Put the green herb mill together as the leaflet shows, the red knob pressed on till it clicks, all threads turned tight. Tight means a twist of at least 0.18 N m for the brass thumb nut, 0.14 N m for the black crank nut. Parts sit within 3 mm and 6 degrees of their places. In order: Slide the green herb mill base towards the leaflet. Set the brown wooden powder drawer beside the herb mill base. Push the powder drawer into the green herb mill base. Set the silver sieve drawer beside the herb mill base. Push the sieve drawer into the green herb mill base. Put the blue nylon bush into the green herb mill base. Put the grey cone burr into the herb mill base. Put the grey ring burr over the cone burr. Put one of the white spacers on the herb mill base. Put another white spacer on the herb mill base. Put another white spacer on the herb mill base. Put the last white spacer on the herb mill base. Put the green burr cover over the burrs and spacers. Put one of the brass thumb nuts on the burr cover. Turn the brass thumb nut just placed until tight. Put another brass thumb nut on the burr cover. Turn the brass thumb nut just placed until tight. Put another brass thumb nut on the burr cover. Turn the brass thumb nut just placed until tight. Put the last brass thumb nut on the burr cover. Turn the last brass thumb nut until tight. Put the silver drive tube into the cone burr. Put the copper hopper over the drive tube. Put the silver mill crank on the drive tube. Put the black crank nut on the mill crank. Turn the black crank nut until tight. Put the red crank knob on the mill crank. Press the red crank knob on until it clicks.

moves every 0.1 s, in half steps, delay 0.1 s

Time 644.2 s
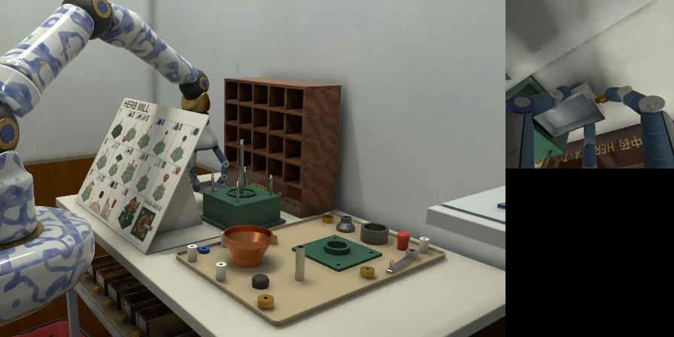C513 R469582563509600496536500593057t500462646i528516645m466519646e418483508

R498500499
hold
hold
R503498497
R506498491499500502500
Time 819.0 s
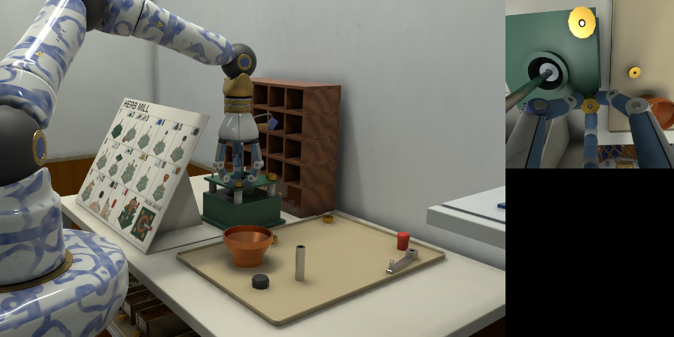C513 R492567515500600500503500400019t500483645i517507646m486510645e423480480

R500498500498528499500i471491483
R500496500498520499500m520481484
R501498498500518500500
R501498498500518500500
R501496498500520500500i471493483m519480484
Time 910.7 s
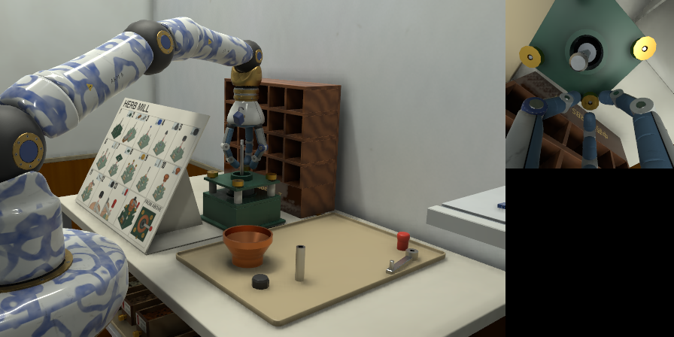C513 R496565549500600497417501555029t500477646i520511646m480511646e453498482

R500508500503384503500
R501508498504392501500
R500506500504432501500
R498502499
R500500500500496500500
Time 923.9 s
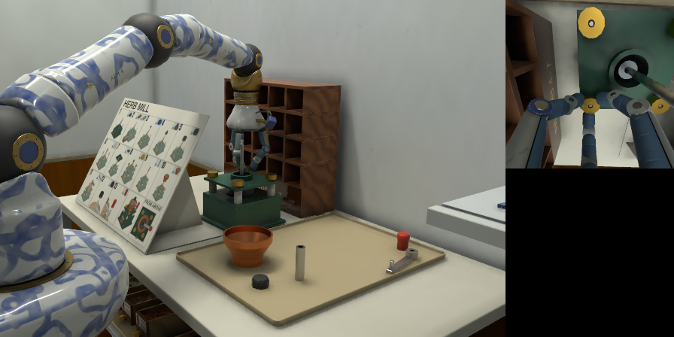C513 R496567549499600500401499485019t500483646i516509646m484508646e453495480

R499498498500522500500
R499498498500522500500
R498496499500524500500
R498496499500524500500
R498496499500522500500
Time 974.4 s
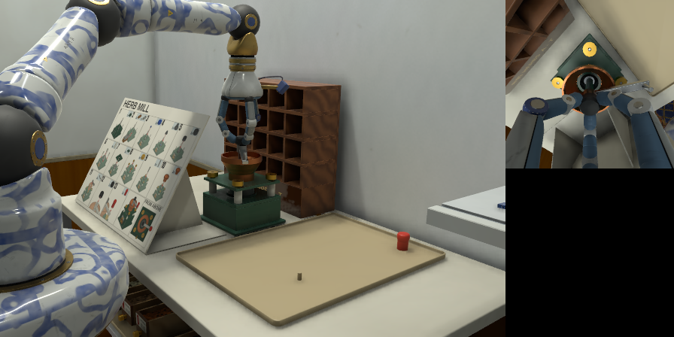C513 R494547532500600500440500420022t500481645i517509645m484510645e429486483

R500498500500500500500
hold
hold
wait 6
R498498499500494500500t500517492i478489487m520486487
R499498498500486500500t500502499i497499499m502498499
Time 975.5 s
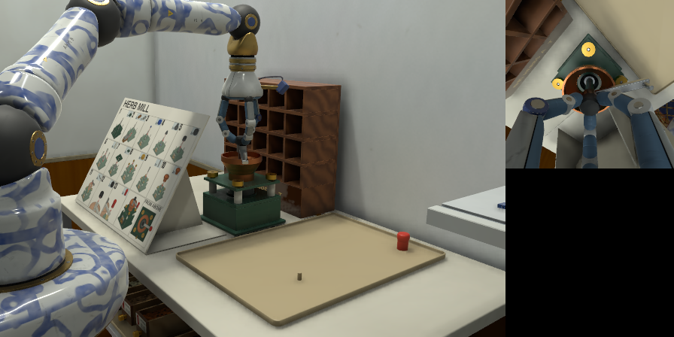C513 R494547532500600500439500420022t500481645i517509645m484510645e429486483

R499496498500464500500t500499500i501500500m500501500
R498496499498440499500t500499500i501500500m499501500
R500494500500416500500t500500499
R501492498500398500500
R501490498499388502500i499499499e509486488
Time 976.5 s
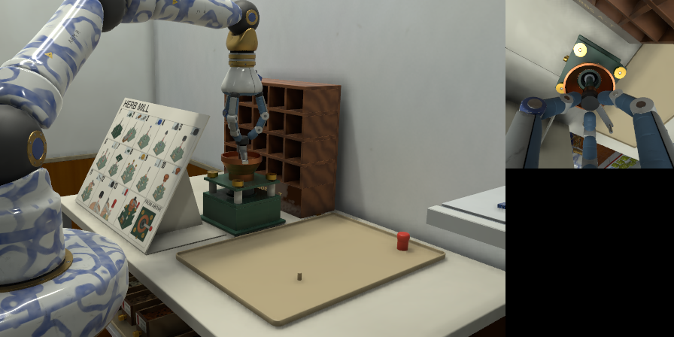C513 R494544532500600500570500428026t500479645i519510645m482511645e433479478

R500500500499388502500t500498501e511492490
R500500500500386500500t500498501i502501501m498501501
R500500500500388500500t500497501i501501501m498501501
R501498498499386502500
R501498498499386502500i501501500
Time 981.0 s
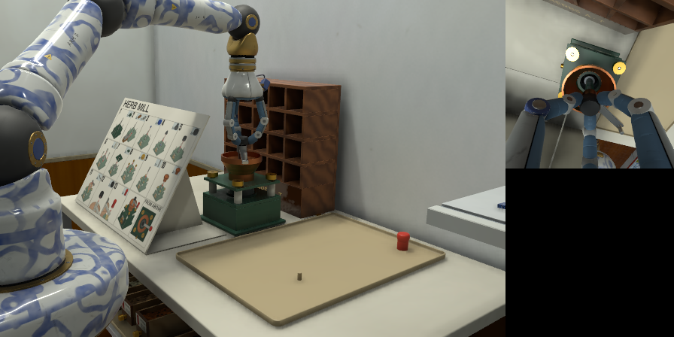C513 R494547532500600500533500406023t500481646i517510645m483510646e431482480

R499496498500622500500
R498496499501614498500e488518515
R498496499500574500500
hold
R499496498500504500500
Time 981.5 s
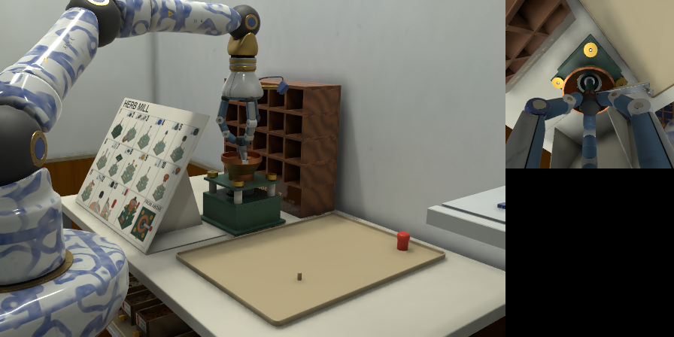C513 R494547532500600500441500419023t500481646i517510646m483509646e429486483

Ri480489488m520488487
R498496499
Rt500512494i485492492m516491491
R498496499500494500500t500504499i495497498m505497498
R498496499500486500500t500499500i500501500m499500500
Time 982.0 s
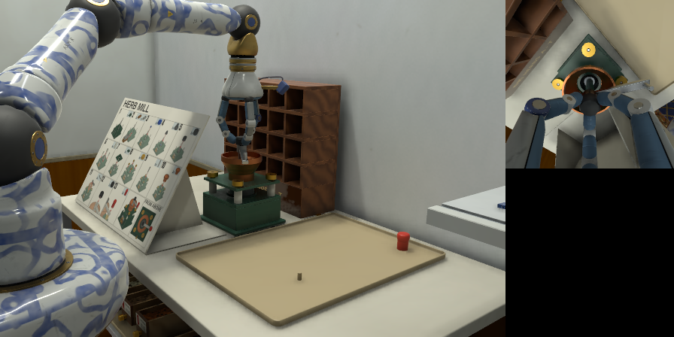C513 R494547532500600500440500420023t500480646i517510646m483510646e429486484

R500496500500464500500t500499500i501501500
R500496500500440500500t500499500m499501500
R501494498500416500500t500498499i501500499m498501499
R501492498498398501500i501500499
R500490500498390501500m499501500e511486489
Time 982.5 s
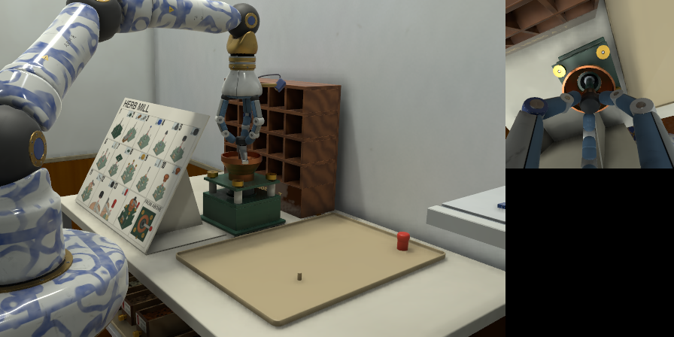C513 R494546532500600500486500401029t500477646i519512646m480510646e430484482

R500492500500388500500i501500500e509486490
R501496498502388501500t500499501i501500501m499501501e507484488
R501498498499388502500i502501501m499501501
R500498500499386502500t500499501
R500498500500386500500t500499500
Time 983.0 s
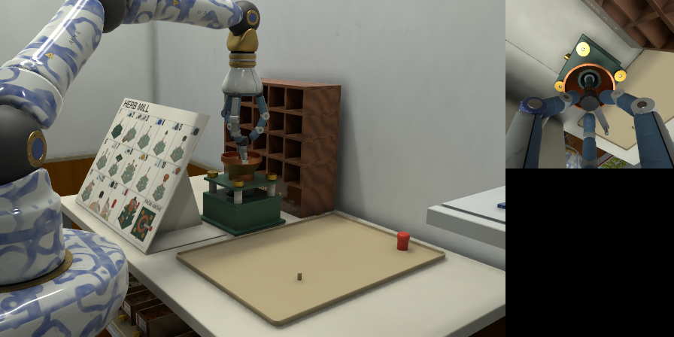C513 R494545532500600500576500435033t500476646i521512646m478512646e433480479

R500500500500386500500m500501500
R500500500499386502500e511492490
R502500501499386502500
R500500500500388500500
R500498500500388500500
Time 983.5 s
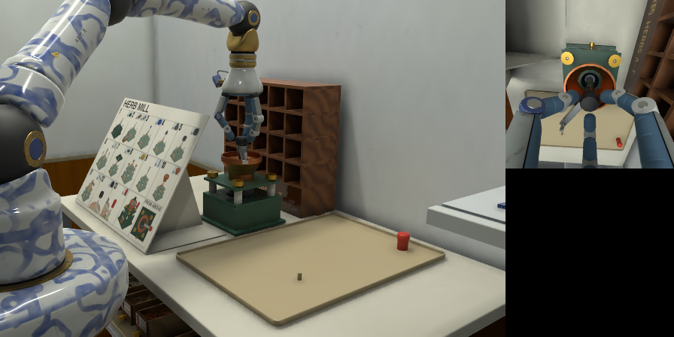C513 R494545532500600500595500532034t500475646i522513646m478513647e436477475

R498500499499388502500
R500500500499386502500
R501500498500388500500e511494490
R500498500500386500500
R500498500500386500500
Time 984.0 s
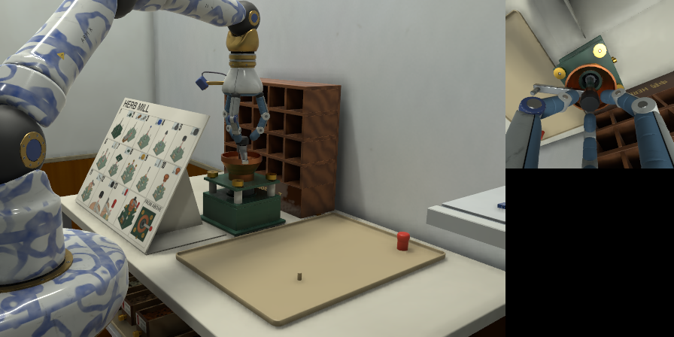C513 R494545532500600500524500597034t500475646i522513646m478513647e440474472

R502498501500386500500
R501500498498388501500
R500504500498388501500
R500508500500388500500
R500508500500386500500e510496492
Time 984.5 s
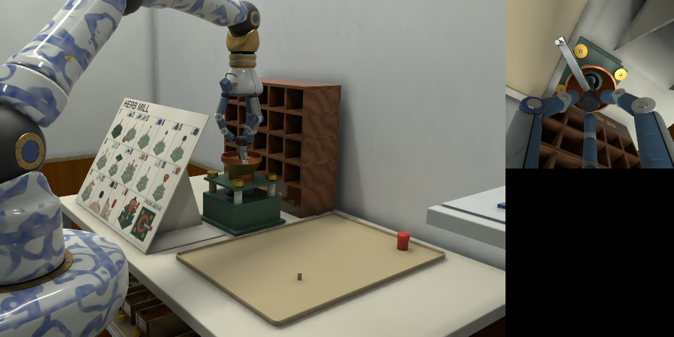C513 R494545532500600500429500571034t500475646i522513646m478513647e444473469

R498508499499396502500e508498494
R499506502500432500500
R502502499500474500500
hold
R500500500500500500500
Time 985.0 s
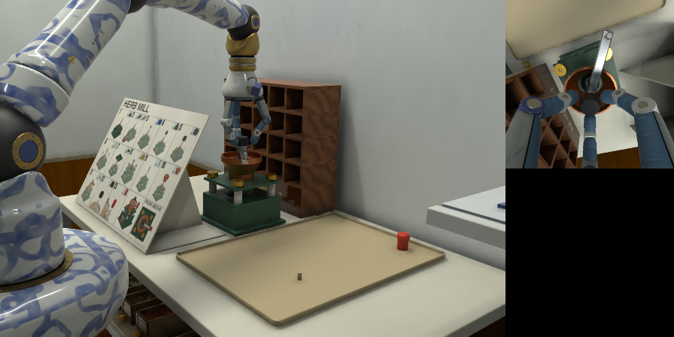C513 R494547532500600500402500518034t500475646i522513646m478513647e446472467

hold
R498498499500502500500t500502500i498499500m502498500
R498498499500506500500t500504500i496498500m504497500
R500498500500514500500t500504500m504497500
R500500500500538500500t500504500i496498500m504498500
R500500500500566500500t500504498i494496497m506496497
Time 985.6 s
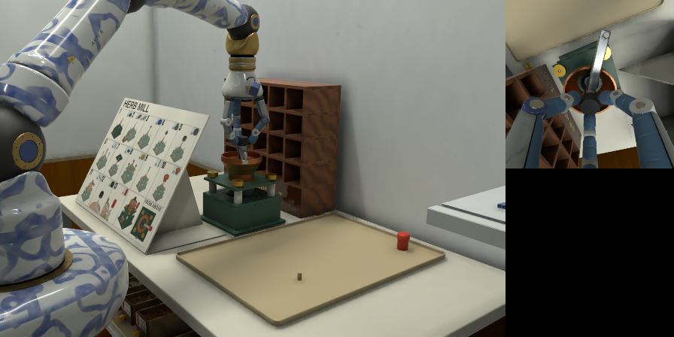C513 R494546532500600500403500522028t500478646i519511647m481511647e446472467

R500500500500594500500t500511495i485492492m514491492
R500500500501612498500t500517491i478488487m522487486
R501498498501620498500t500517492
R501498498501622498500e479506515
R500498500500624500500
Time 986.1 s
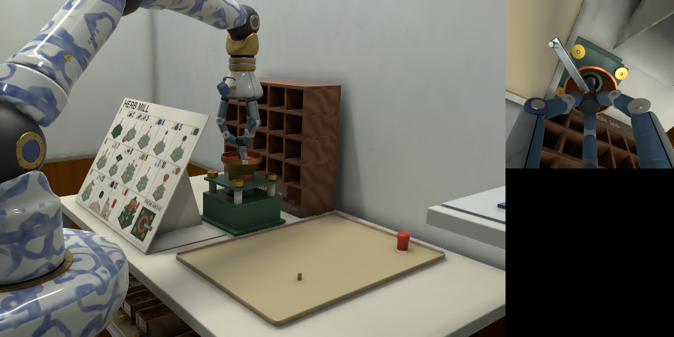C513 R494547532500600500451500587023t500480646i517510646m483510646e443473469

R500498500501624498500
R500498500501622498500
R500498500501622498500
R500498500502624499500e481510516
R500498500502622499500
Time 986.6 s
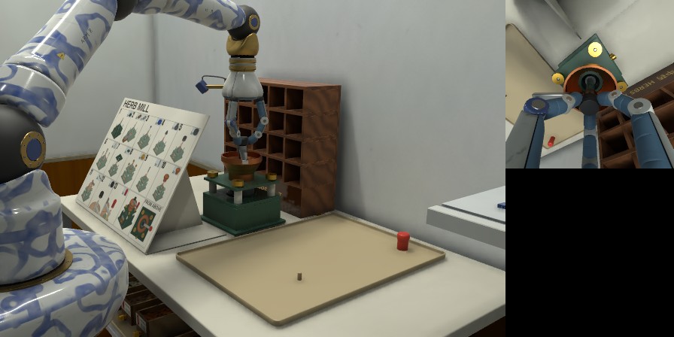C513 R494547532500600499556500583023t500480646i517510646m483510646e439475473

R500498500501622498500
R500498500500622500500
R500498500500622500500
R500498500501622498500e483514516
R500498500501624498500
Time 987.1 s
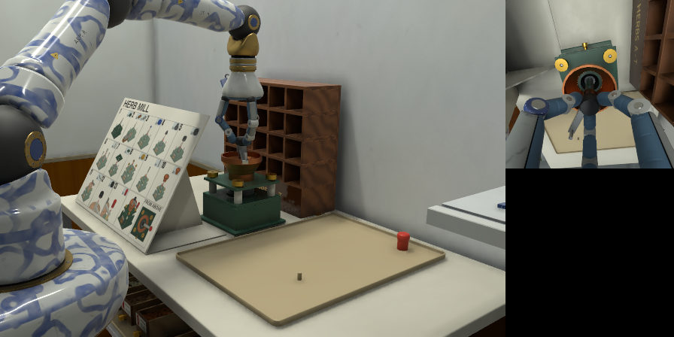C513 R494547532500600500599500487023t500480646i517510646m483510646e435478477

R500496500501622498500
R500498500501622498500
R500498500501622498500e485520517
R500496500500624500500
R500496500500624500500m520487487
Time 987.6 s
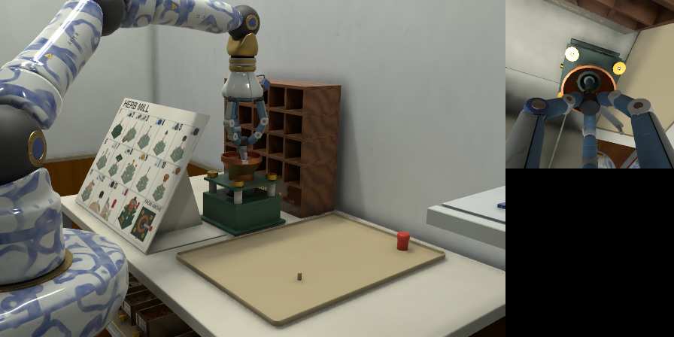C513 R494547532500600500534500406023t500480646i517510646m483510646e431482481

R500498500501624498500
R500496500501614498500
R500496500500574500500
R500496500500530500500
hold
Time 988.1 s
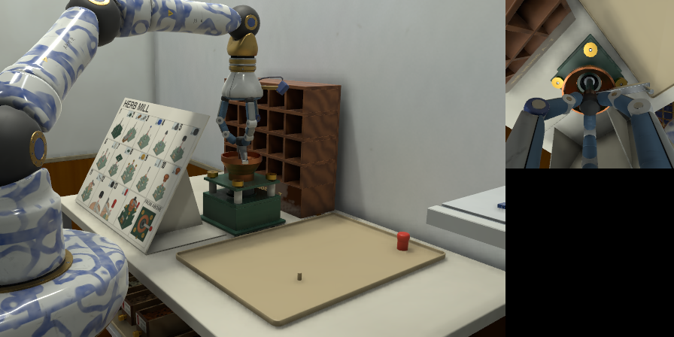C513 R494547532500600500441500419023t500480646i517510646m483510646e429486483

hold
R500496500500494500500t500512494i484491491m515490491
R500496500500484500500t500504499i494497498m505496498
R500496500500464500500t500499500i501500500m500501500e502500501
R500494500500440500500t500499500m500501500
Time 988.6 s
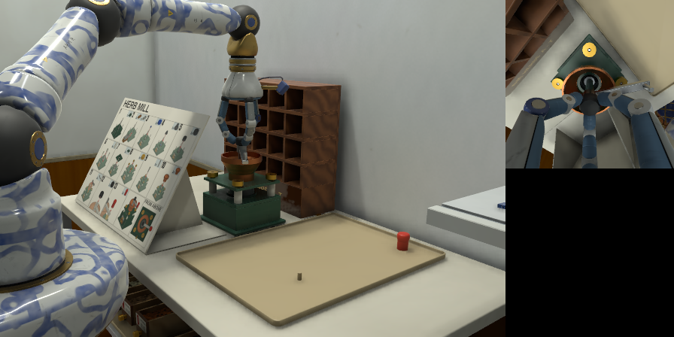C513 R494547532500600500443500418024t500480646i517511646m482510646e429486483

R500492500499416502500t500498499i502500499m500501499
R501492498499398502500i502500499m499501499
R501492498500390500500t500498500
R500492500500388500500t500499500i501500500e507486489
R500494500500388500500m499501500
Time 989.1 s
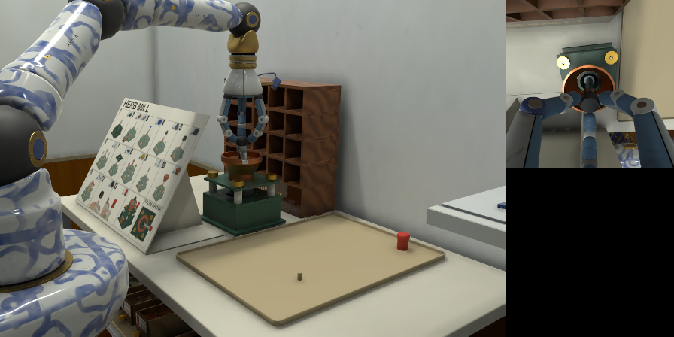C513 R494545532500600500516500401030t500477645i520512646m480511646e431482480

R500500500499386502500t500499501i501500501m498501501
R501500498499386502500t500498501m498501501
R501498498500388500500i501501501
R500500500500388500500
R500500500500388500500e508492492
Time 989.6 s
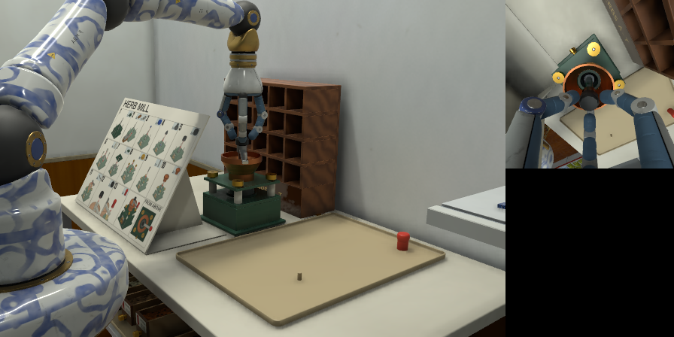C513 R494545532500600500592500462033t500475646i521512647m479512646e434478477

R500500500499386502500i501500500
R498500499498388501500
R501498498500388500500
R500498500500388500500
R500498500500388500500
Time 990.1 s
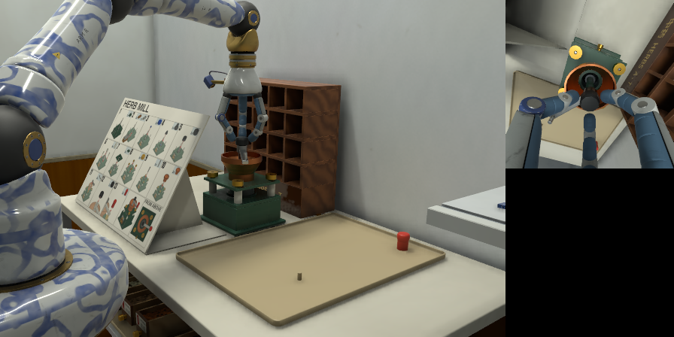C513 R494545532500600500581500558034t500475646i522513647m478512647e437476474

R500500500499386502500
R500500500499386502500e513496491
R500500500500388500500
R498500499500388500500
R501500498498386499500
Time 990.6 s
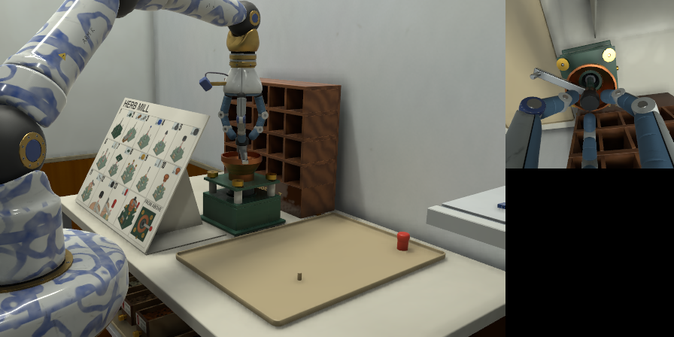C513 R494545532500600500493500600034t500475646i522513647m478512647e441474471

R502502501498386501500
R499506502499386502500
R500508500499388502500e510498492
R501508498500396500500
R500506500500434500500
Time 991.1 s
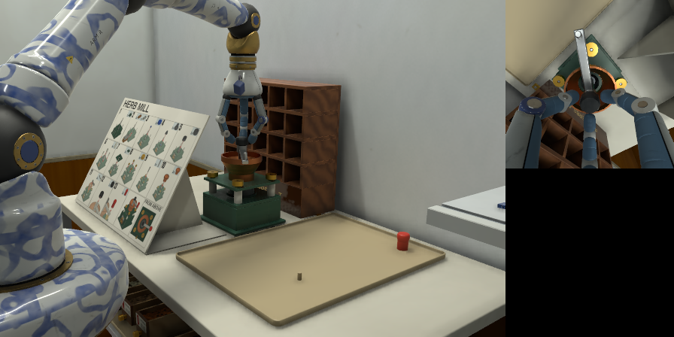C513 R494546532500600500411500546034t500475646i522513647m478512647e445473468

R500502500500472500500
hold
hold
Rt500502500i497499500m502499500
Rt500504500i495497500m504498500
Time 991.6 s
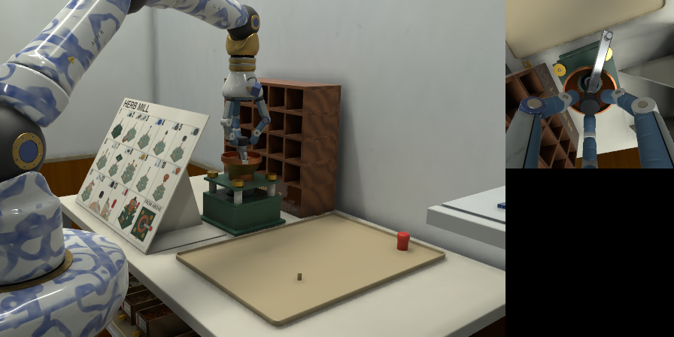C513 R494547532500600500402500517034t500475646i522513647m478512647e446473467

Rt500504500m504498500
Rt500501500i499499500m501500500
Rt500506497i491495495m508495496
Rt500512494i484491491m516491491
R500500500500506500500t500516493i480488488m520489489
R500498500500534500500m519489489
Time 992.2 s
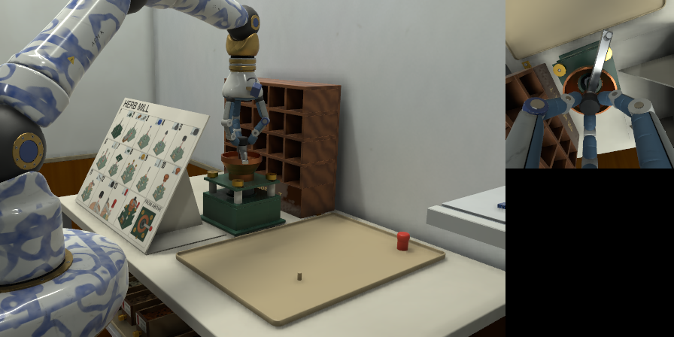C513 R494547532500600500402500518025t500479645i518510646m483510646e446473467

R501498498500566500500t500513494i481489490m517490491
R501498498501588498500i481490490
R501498498501600498500t500515493i480489489m518488490
R501498498501604498500t500517492i478488487m520487487
R500498500500604500500t500519490i475486484m523485484
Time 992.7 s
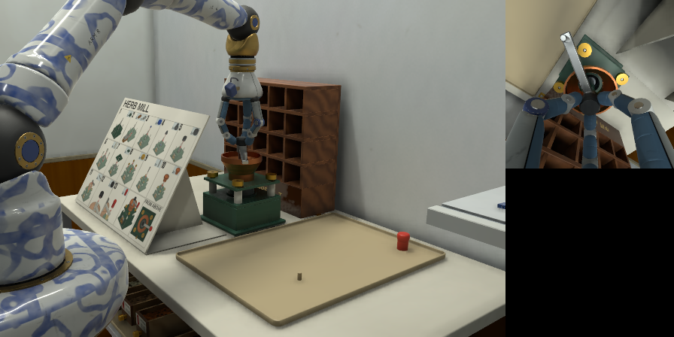C513 R494547532500600500435500576024t500480646i518510646m483510646e444473469

R500498500500604500500t500520490i474485483m524485484e482508514
R500498500501604498500
R501498498501604498500
R501498498502604499500
R501498498500606500500
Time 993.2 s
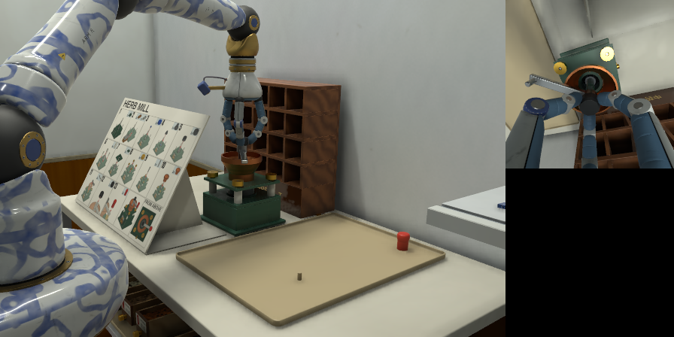C513 R494547532500600500522500597023t500480646i517510646m483509645e440475472

R501498498500602500500
R500498500500588500500e484510512
R500496500501570498500
R500496500501560498500
R501496498501558498500t500517491i478486486m522488486
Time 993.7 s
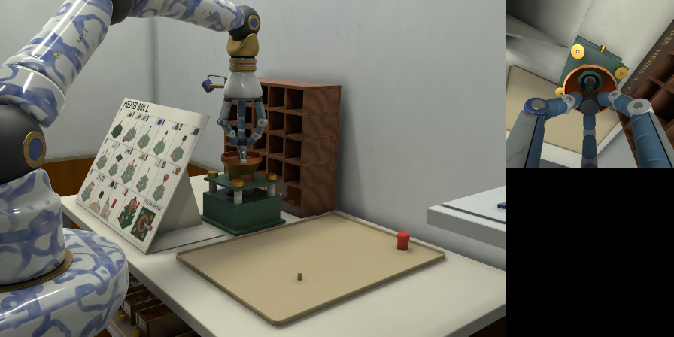C513 R494547532500600500585500553023t500480646i517510646m483509645e437477475

R500496500500560500500t500513494i483489491m517491491
R500498500500560500500i483489490
R500498500500560500500
R498498499501560498500
R500498500501558498500
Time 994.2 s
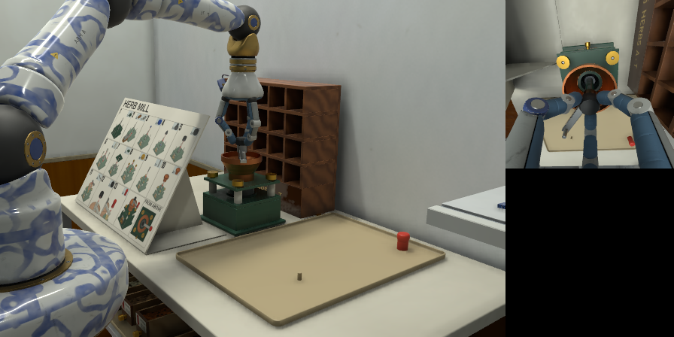C513 R494547532500600500600500502024t500479646i518508646m484511646e436478476

R500498500500558500500t500515493i479492489m516487490
R500496500500560500500t500516492i477493488m516484488e491512510
R500496500500560500500t500518491i474493486m518482487
R500496500501560498500t500520489i472492484m520480484
R500496500501558498500i472493484m520479484
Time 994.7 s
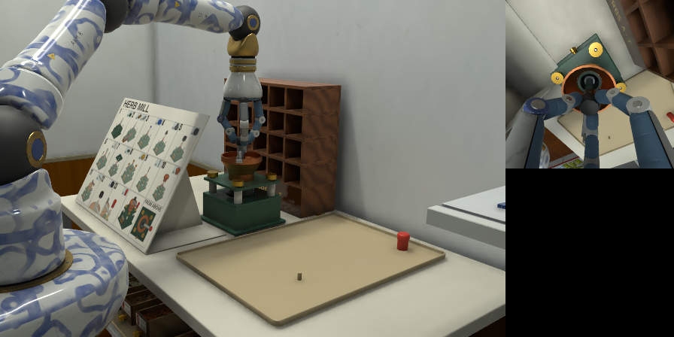C513 R494547532500600500588500452023t500480645i518506645m486513645e434480478

R500496500500544500500m519478484
R500500500500494500500i471494484m519477484
Rt500519490i471495484m518475484
hold
R500498500500500500500
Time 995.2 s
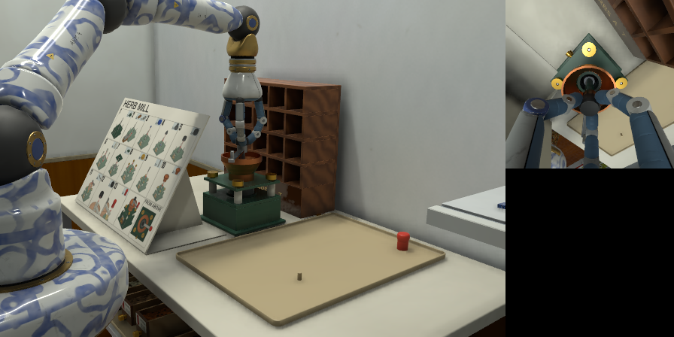C513 R494547532500600500581500441022t500481645i518506645m485513645e433480479

Ri471495484m519476483
Rt500515493i477494488m517481487
Rt500506497i491498496m507492496
R501496498t500499500i501500500m500500501
Rt500499500i501501500m499500500
R500492500t500499500i501501500m499500500
R501468498t500499499i500501499m498500499
R506440493m499500499
